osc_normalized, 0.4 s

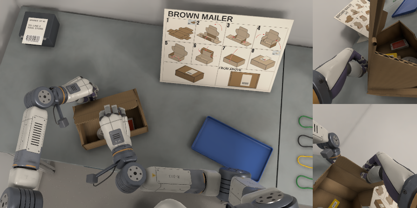R 490 66 236, 75 2 -66, 66 2 75, 0, tips 15 37 124, 20 50 125, 4 50 125, -12 50 122, -28 51 110. L 622 109 70, 6 -21 -98, -29 93 -21, 0, tips 15 -42 124, 24 -50 125, 7 -52 125, -10 -42 60, -21 -41 55. Camera 129 4 1245, 32 -9 -94, -29 -96 -1

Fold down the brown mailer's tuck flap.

[-0.054, 0.000, -0.068, 0.021, -0.413, 0.004, 1.00, 0.000, 0.000, 0.000, 0.000, 0.000, 0.000, 0.000, 0.000, 0.000, 0.000, 0.000, 0.000, 0.000, 0.000, 0.000, 0.000, 0.000, 0.000, 0.000, 0.000, 0.000, 1.00, 0.000, 0.000, 0.000, 0.000, 0.000, 0.000, 0.000, 0.000, 0.000, 0.000, 0.000, 0.000, 0.000, 0.000, 0.000]
